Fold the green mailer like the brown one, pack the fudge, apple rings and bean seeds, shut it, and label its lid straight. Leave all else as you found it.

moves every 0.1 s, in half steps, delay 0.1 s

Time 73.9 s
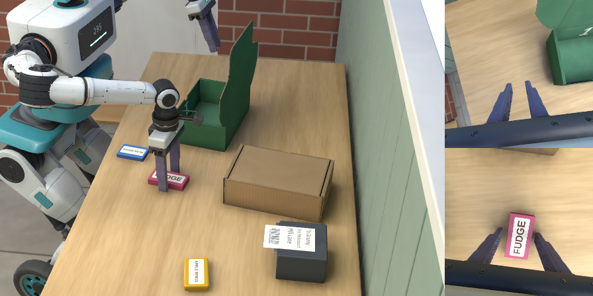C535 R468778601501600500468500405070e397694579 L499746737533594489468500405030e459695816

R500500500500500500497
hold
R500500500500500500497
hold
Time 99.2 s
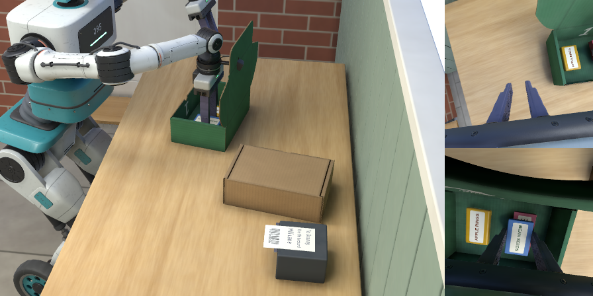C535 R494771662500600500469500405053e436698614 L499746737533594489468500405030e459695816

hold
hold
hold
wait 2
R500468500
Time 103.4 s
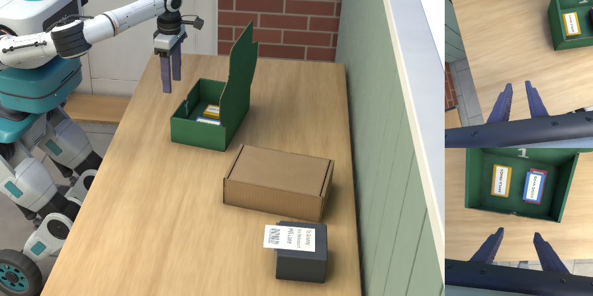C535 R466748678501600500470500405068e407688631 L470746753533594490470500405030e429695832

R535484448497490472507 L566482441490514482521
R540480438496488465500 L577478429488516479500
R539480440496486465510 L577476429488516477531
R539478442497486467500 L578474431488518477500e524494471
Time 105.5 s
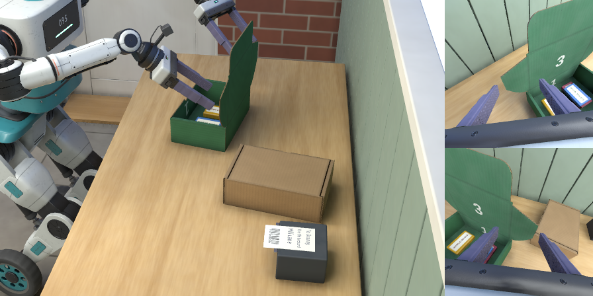C535 R495730632579562505506500400092e376698594 L520731707560561449435500424092e446695809

hold
hold
hold
R537500491 L533500486
R567500485 L560500473
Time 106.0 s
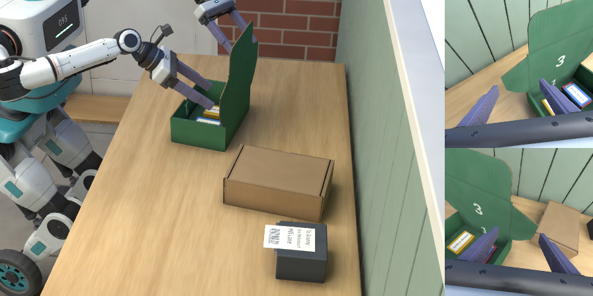C535 R495731632579562505506500400092e376698594 L520731707560562449435500424092e446695808

R554504498e538494525 L545504470
R522500514500500500494 L510500473500500500494
R499494522 L487496481
R488500519499500498480 L478500491499498498480
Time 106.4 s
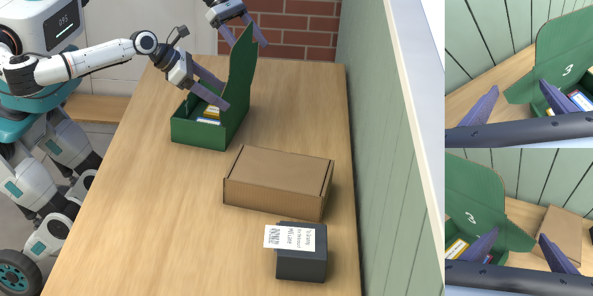C535 R505730632578562505507500400092e384698599 L528731701560562449435500424092e450695800

R475502515500504500500 L472500505499496498500
R463500511500508500463 L465498516500492500462
R461500528502510499500 L452498502498490501500
R464504531502514499485 L451502494501484502485
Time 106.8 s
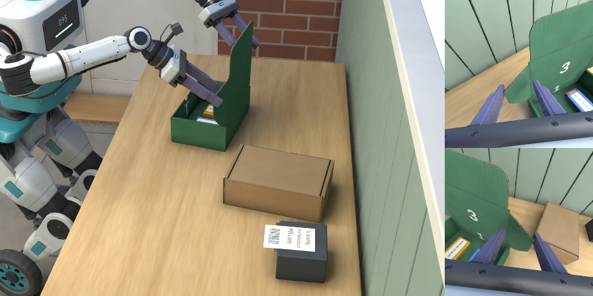C535 R501730633578562501503499400064e381697597 L524731703562562452438501421064e449694803

R477504531501522502500 L462502488501478502500
R491502535501528502488 L473500476500472500488
R506500536500534500500 L485500469500466500500
R517502530500536500487 L495502466500466500487
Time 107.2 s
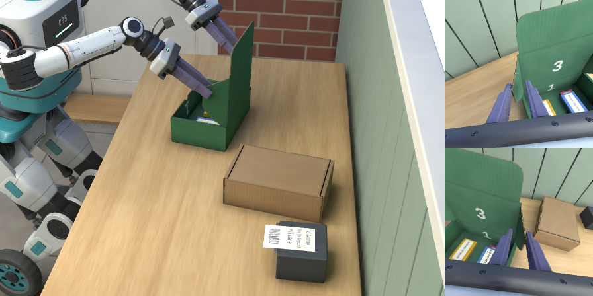C535 R495731641578562489486500401029e384694600 L515731700569562463453500412029e449691798

R513510514500532500500 L503510478500468500500
R507518502500526500500 L505516496500472500500
R503514497500516500500 L503512501500484500500
hold
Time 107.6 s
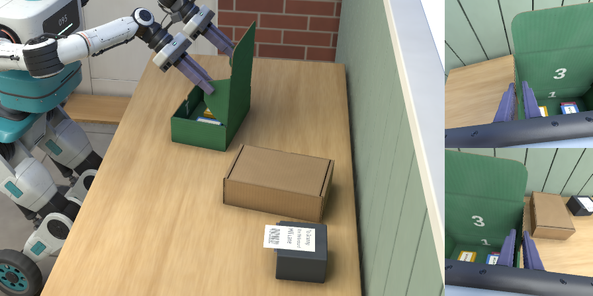C535 R497732644574562472465500406016e395691610 L515732696576562479473500404016e451688784

R500500500
R500500500500500500484 L500500500500500500484
hold
hold
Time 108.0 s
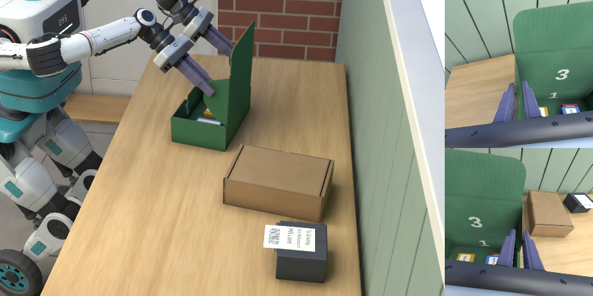C535 R497733644572562469461500408016e396691611 L515733696577562482477500403016e451688783

hold
hold
hold
R497500499 L500502500
R488506502501500497500 L491508503497500499500
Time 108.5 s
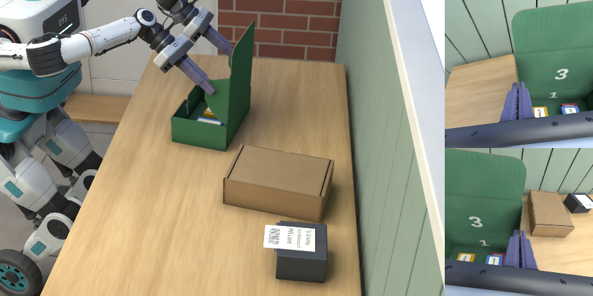C535 R497733644572562469461500408002e396691611 L515733696577562482477500403002e451688783

R477514506501500496500 L477516508496500495500
R468524511499502492500 L469526513494498494500
R462536513501502489500 L462536513493498492500e500510519
R460546514502500489500e488518483 L460548514493500492500e502516518
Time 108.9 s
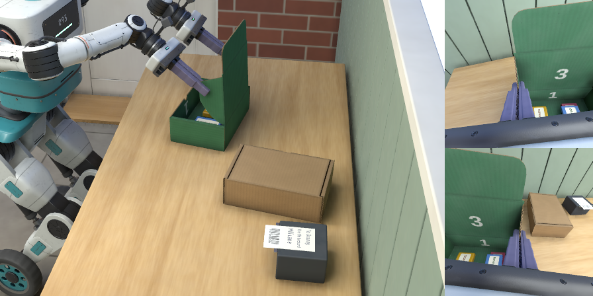C535 R492735645578553468461501408002e394692609 L510735698582554480477499403002e451689786

R462556511503498490500 L462556513494500494500e506524517
R468564511502498493500 L468564511492502494500e508530510
R474568509502498493500 L474570509492502494500e510538503
R481570507505498496500 L481572507495502498500
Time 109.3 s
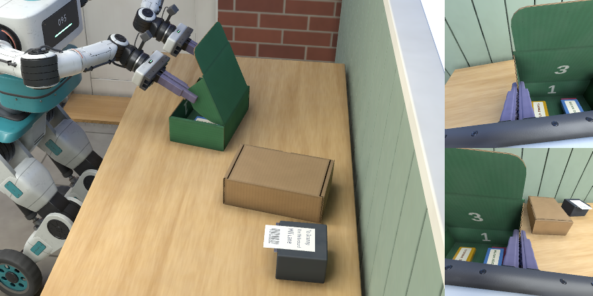C535 R485742648585540467462504407003e392697606 L502742700588541476475496403003e452693788

R489566504506498500500 L487566505496502501500
R494546502 L492548503
R500528500506498506500
hold
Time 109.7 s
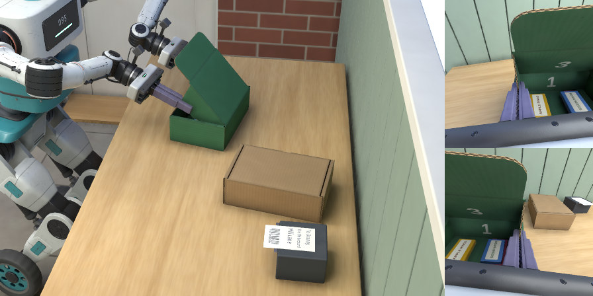C535 R482750649588536468463506407002e394704605 L499750701590535474474494404002e454700788

hold
R502502499500500500500 L503518501
hold
R504502499
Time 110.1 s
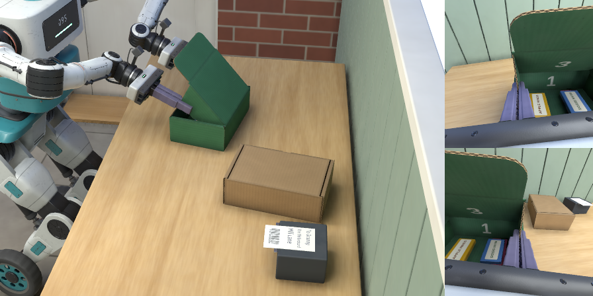C535 R482751649588535467463505407002e394704606 L499751701590536474474493404002e454700788

hold
hold
R502502499503500501514
hold
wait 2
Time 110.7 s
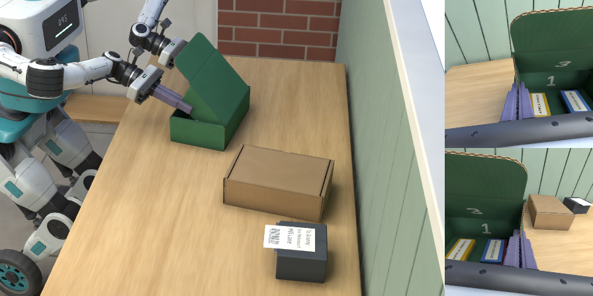C535 R482751649588535467463506407005e394704606 L499750701589536474474494404002e454700788

R491498505504498505500
R457490517505498507500
R431476515505498507500
R435462491506496513500
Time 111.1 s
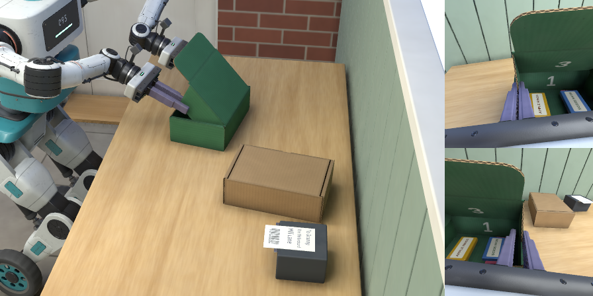C535 R478750651587538469464507407016e393703605 L499751701589536473474493404002e454700788

R455454461511494519507
R478450442515492526500
R496446440521490529517
R508436455524492526500
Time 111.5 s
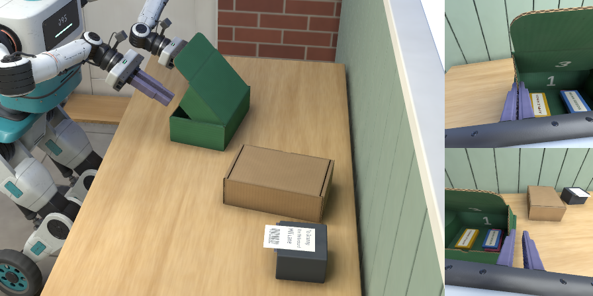C535 R467740644582552476467509406016e376696595 L499751701589536473474493404002e454700788

R513430470525492523530
R518426483527492522500
R521428495529494522533
R523442511528494520500
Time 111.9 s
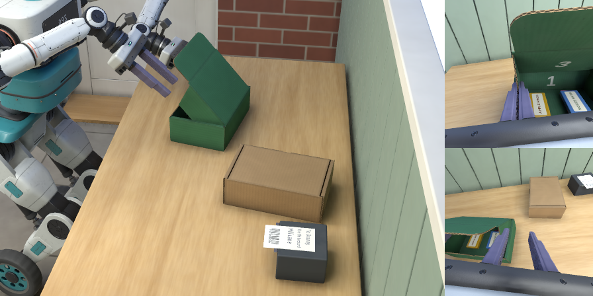C535 R469727637573567490470520407045e366691592 L499751701589536473474493404002e454700788

R523462530527492518531
R522496552524494515500
R524522568521494512539e539496520
R522534577518494509500
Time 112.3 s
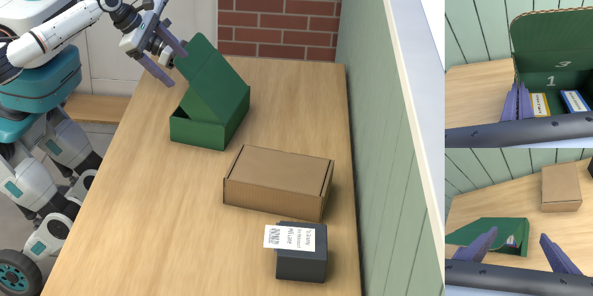C535 R474716643562578511471536412098e373688596 L499751701589536473474493404002e454700788

R513540569516494509500
R486550545510494509500
R464556523506494511500
R468562511505494513500
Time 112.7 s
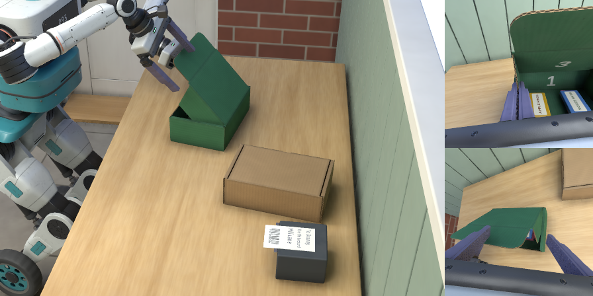C535 R477723656556580522471544415128e380690599 L499751701589536473474493404002e454700788

R481568507506492517500
R492570503504490518500 L504506501502500506500
R499564498501490516500
R507554495501492515500
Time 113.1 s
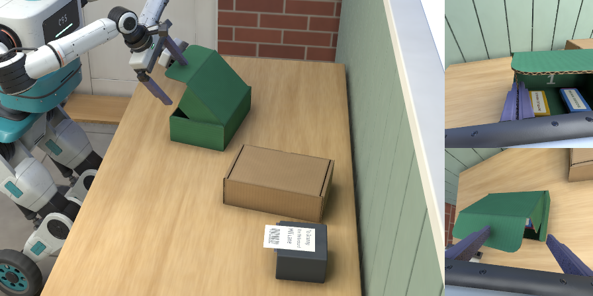C535 R471737659546584530472546416128e380696597 L499752701589537472473493404002e454701789

R511532496
R520490504493504498500e517478518
R536454511490510489500
R554442509490510484500
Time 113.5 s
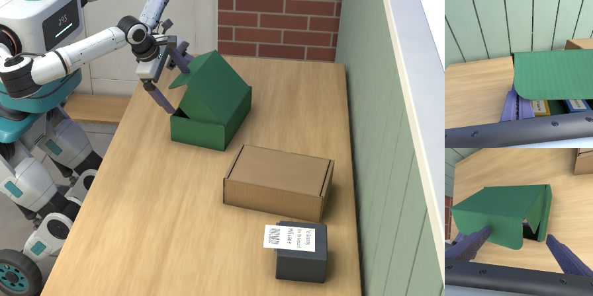C535 R473740659542585532472546416128e382697598 L500752701589538473474493404002e454701789

R565454499493508486500
R573482485494506489500
R573512479495504493500 L498504501501500502514
R560546479499502498500
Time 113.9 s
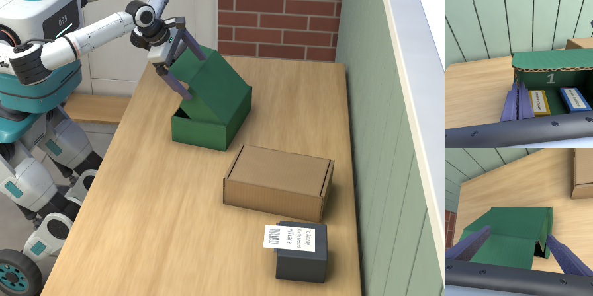C535 R487731659552582525472544415128e389692604 L500752701588538473474493404002e454700789

R542556486501500502500
R518536492501498502500
R502518499501498502500 L488496502
R492528503503496508500 L453480512
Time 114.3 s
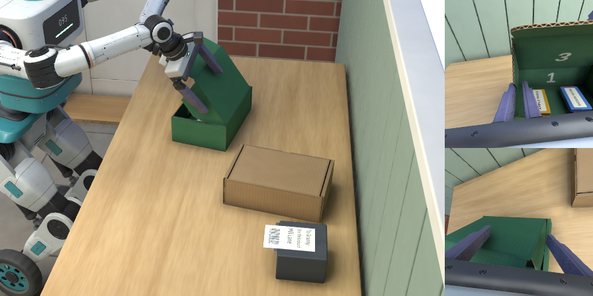C535 R496740656551582525471544415128e394697608 L500753701588539473474493404016e454700789

R487542505505494513500 L422466520
R483538506503492514500 L412460520501500502500
R483530506502494512500 L410462508503502501514
R489528504501494510500 L409472483508504504500
